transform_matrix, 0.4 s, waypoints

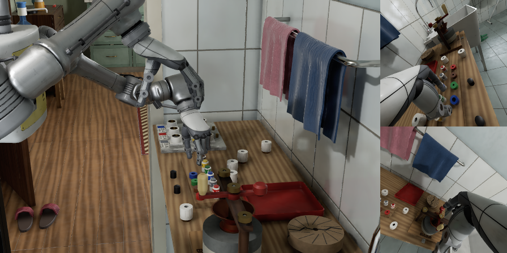R 537 -290 1168, 0 0 -100, 100 0 0, 104, tips 9 -10 133, 25 112 135, 7 113 135, -11 113 131. L 579 85 863, -1 1 -100, -59 81 1, 23, tips 14 -23 135, 16 -78 136, 7 -47 80, -11 -43 71. Base. Camera 625 -1321 1492, -4 94 -35, 100 4 0
right matrix: 0.000 1.000 -0.002 0.537 1.000 0.000 0.001 -0.290 0.001 -0.002 -1.000 1.168; gripper: 0.104; thumb: 0.009 -0.010 0.133; index: 0.025 0.112 0.135; middle: 0.007 0.113 0.135; ring: -0.011 0.113 0.131
left matrix: -0.810 -0.586 -0.007 0.579 -0.586 0.810 0.008 0.085 0.001 0.011 -1.000 0.863; gripper: 0.023; thumb: 0.014 -0.023 0.135; index: 0.016 -0.078 0.136; middle: 0.007 -0.047 0.080; ring: -0.011 -0.043 0.071
base: 0.000 0.000 0.000

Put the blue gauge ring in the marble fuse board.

right matrix: 0.000 1.000 -0.002 0.536 1.000 0.000 0.001 -0.290 0.001 -0.002 -1.000 1.168
left matrix: -0.815 -0.579 0.001 0.579 -0.579 0.815 0.001 0.078 -0.001 0.000 -1.000 0.833; ring: -0.011 -0.043 0.070
